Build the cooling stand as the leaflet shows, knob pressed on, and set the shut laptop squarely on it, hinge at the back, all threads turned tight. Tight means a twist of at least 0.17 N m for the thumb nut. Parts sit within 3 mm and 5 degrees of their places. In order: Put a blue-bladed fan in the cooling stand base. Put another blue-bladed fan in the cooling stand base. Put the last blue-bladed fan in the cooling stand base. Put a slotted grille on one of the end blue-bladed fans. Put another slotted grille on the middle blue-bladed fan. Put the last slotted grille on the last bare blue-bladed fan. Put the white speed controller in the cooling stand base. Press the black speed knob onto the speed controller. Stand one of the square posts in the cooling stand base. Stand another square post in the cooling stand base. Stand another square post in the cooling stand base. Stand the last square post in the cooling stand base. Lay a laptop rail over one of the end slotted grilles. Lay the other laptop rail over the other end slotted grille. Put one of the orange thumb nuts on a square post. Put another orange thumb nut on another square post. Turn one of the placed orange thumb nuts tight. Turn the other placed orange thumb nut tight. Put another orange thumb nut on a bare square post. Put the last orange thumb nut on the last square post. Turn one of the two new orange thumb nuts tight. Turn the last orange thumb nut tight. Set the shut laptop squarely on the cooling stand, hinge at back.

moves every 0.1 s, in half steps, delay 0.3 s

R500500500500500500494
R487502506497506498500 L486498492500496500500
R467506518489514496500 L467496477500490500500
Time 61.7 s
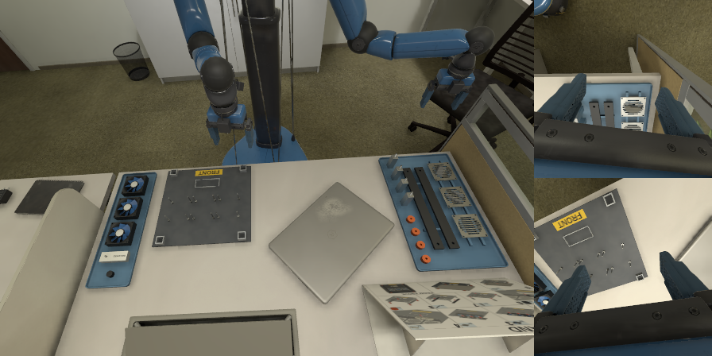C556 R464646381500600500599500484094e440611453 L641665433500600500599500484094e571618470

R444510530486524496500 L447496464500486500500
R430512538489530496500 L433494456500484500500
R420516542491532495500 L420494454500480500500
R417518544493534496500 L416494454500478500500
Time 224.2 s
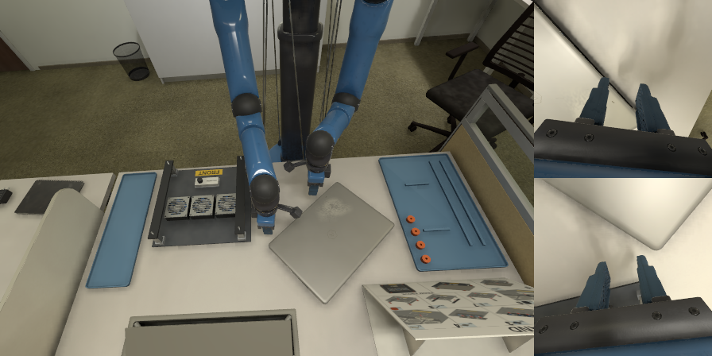C556 R488699336500600501491501400038e473641414 L527696370500600500509500600038e560660439

hold
hold
B502506506
B505517516
B508530526
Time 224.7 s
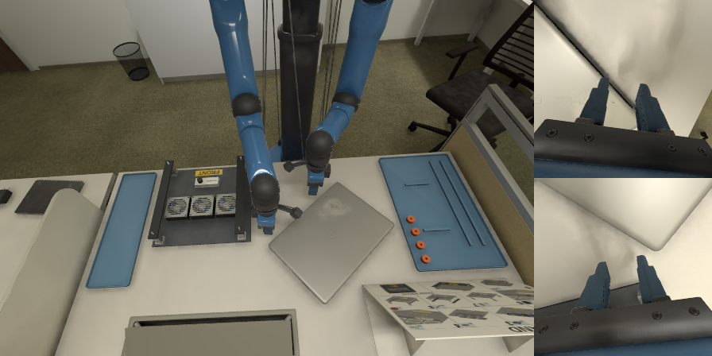C556 R488699336500600500491500400038e473641414 L527696370500600500509500600038e560660439

B511541536
B513550544
B514555549
B515558552
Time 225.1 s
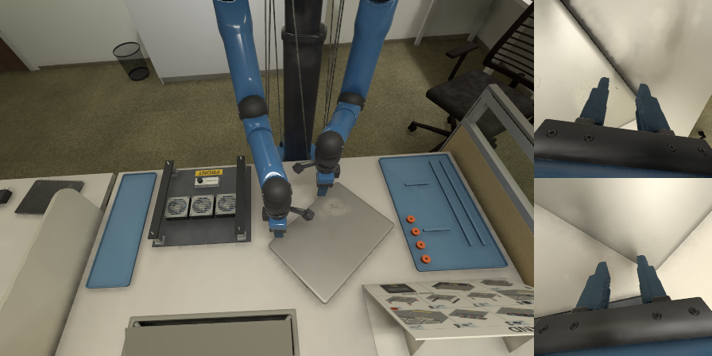C556 R500699332501600500495500400038e483641410 L537696368501600500505500600038e569660438

B515559553
L499498502 B514557551
B513552547
B511544540
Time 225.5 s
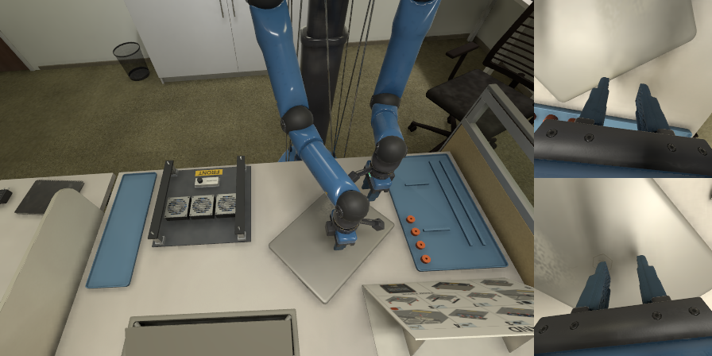C556 R548699322500600500510500401038e517641396 L579696363500600500490500599038e598660437

B509535532
B507523522
B504511510
hold
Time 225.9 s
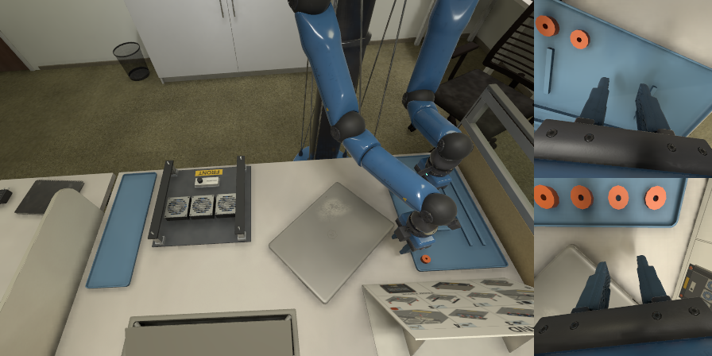C556 R594699319499600500524500403038e552641388 L618697364499600500476500597038e626660440

hold
hold
hold
hold
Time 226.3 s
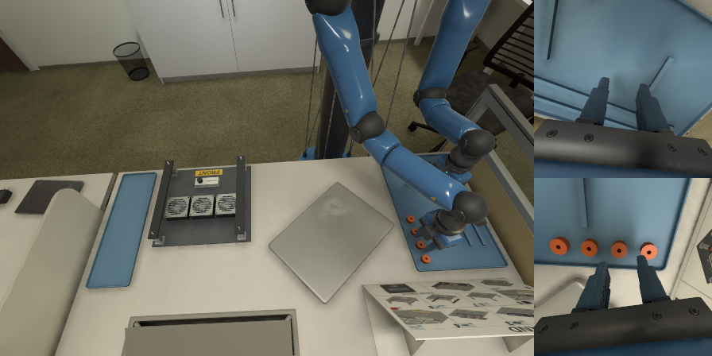C556 R606699320499600500528500404038e562641387 L629696365499600500472500596038e634660442

R518506508500498500495
R529514514500494500500
R520522509
R505528503
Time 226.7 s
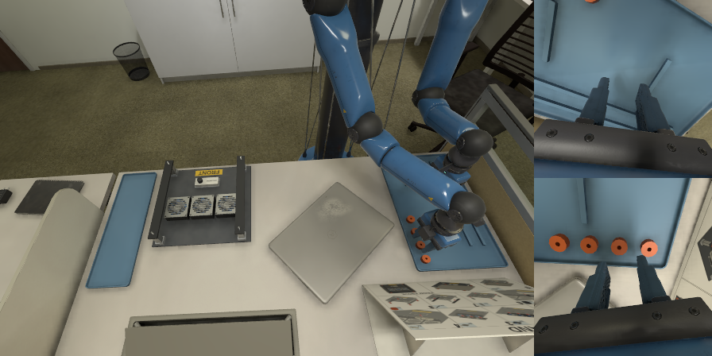C556 R605699320500600500528500404038e562641387 L628696365500600500472500596038e634660442

R500532500
R500530500
R500524500
R500516500
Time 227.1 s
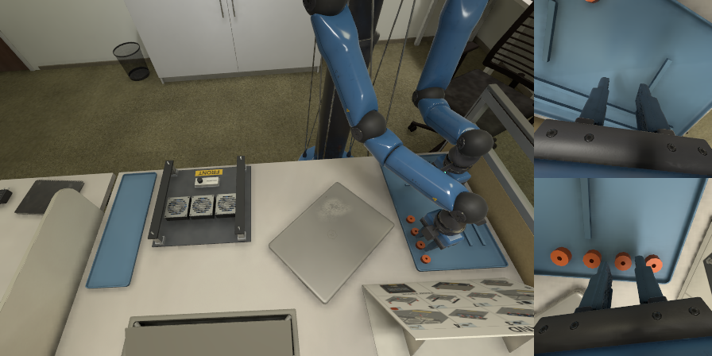C556 R609704322500600500531500405033e564640387 L628696365500600500472500596038e634660442

R500508500
hold
hold
R500498500500500500467 L500500500500500500495
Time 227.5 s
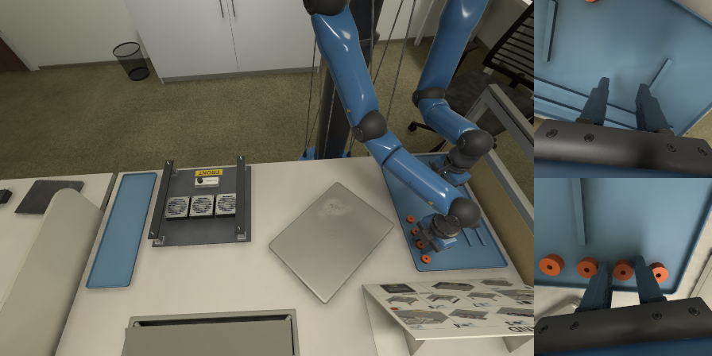C556 R609710321500600500531500405033e564640386 L628696365500600500472500596038e634660442

hold
hold
hold
hold
hold
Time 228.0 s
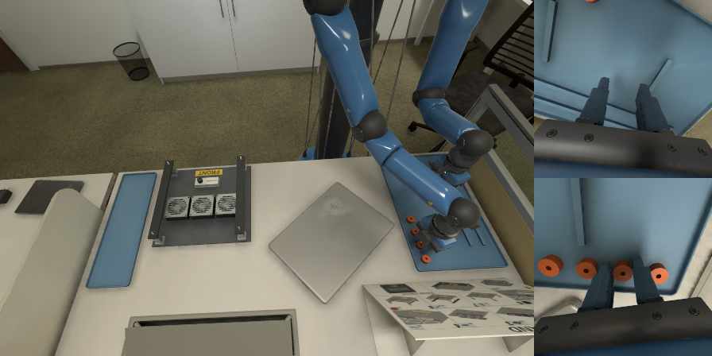C556 R609710321500600500531500405023e564640386 L628696365500600500472500596037e634660442

R500496500
R497474501500496500500
R488456500500486500500
R463462500500462500500
R440480500500438500500
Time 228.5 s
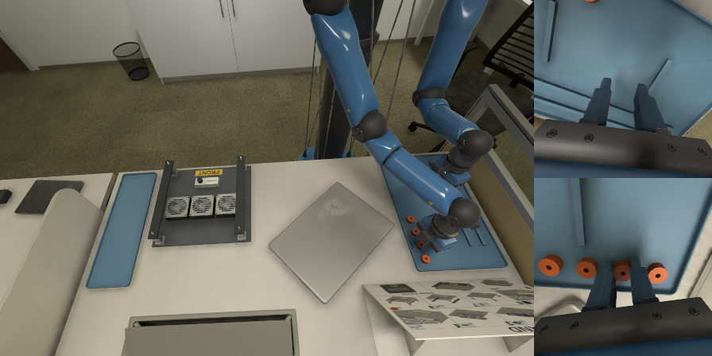C556 R609709321500600500531500405023e564640386 L628696365500600500472500596033e634660442

R429490498500428500500
R429494498502426501500 L497500498
R431496499501426503500 L486502485
R432496498499426502500 L471504470
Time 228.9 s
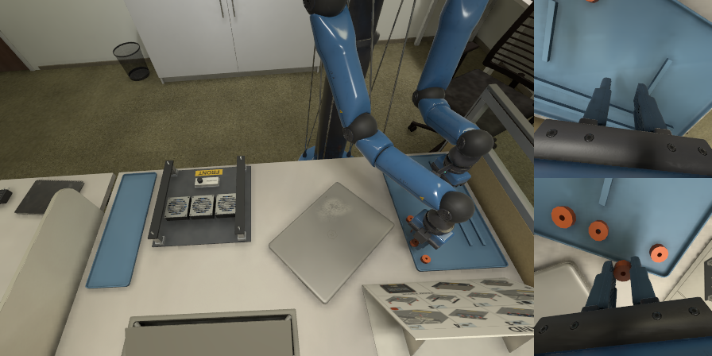C556 R600702321500600500562499421023e559644389 L628696365500600500472500596033e634660442

R430496497500426500500 L461504456500498500500
R429496498500426500500 L453506450
R429496498502426501500 L447508444500498500500
R430496497501426503500 L445508443
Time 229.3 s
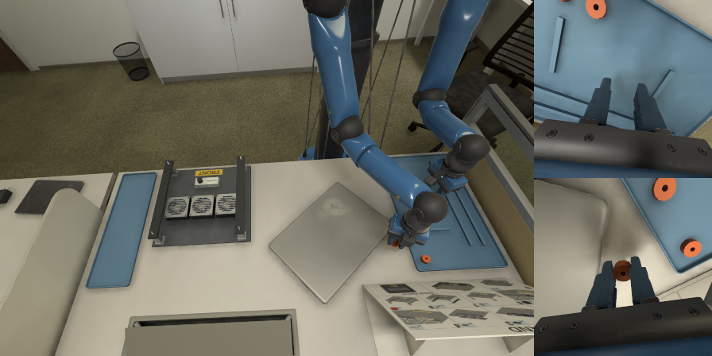C556 R584701321500600499595500467023e551649393 L624697361500600500472500596033e633660438

R432496498499426502500 L451506449
R431496499500424500500 L460504458497498501500
R431494499500424500500 L477502475
R431494499500426500500
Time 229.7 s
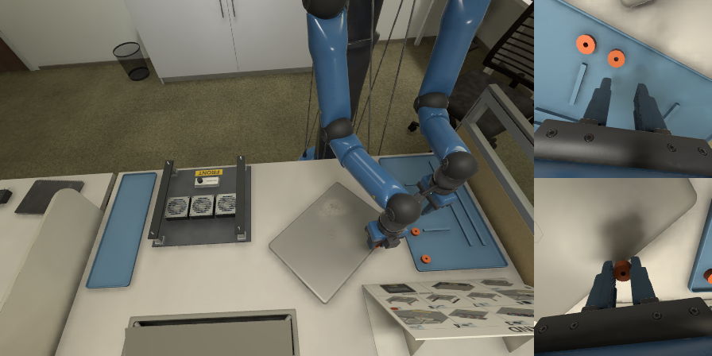C556 R569700320500600500597500524023e544651395 L612699348500600501470499596033e629655426

R431494499499426502500
R431496499499426502500
R432496498500426500500
R430496497502424501500
